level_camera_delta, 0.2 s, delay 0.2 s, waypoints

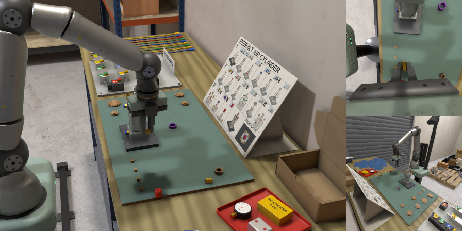R -87 648 1074, -6 99 13, 92 0 40, 15. Base. Camera 1667, 0 49 87, 100 1 0

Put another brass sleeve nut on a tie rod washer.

R520460580469505488495 B500500500
